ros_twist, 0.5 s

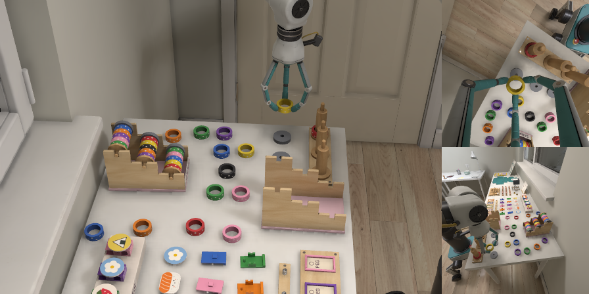R 361 -442 111, 1 -1 -100, 25 97 0, 37, tips 0 -24 198, 22 13 199, -21 12 199. Base. Camera 712 891 1115, -10 -76 -64, -99 15 -2

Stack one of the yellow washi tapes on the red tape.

twist: {linear: {x: -0.147, y: 0.045, z: 0.045}, angular: {x: 0.00, y: 0.00, z: 0.00}}
gripper: {position: 0.022}
thumb: {thumb_x: 0.000, thumb_y: 0.000, thumb_z: 0.000}
index: {index_x: 0.000, index_y: 0.000, index_z: 0.000}
middle: {middle_x: 0.000, middle_y: 0.000, middle_z: 0.000}
cmd_vel: {linear: {x: 0.000, y: 0.000}, angular: {z: 0.000}}
